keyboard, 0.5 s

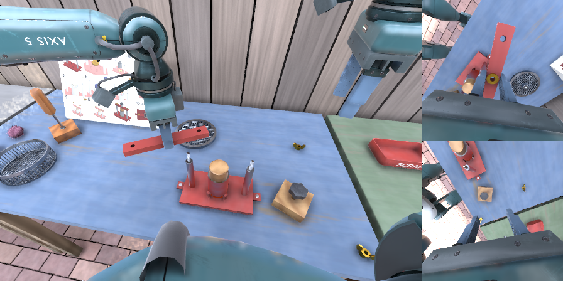R 235 171 275, 1 100 0, 33 0 94, 60. L -99 284 293, 0 100 0, -32 0 95, 28. Base. Camera 1327, 0 71 71, 100 0 0

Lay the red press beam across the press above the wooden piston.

L> d98 r13 s41 e23 x8
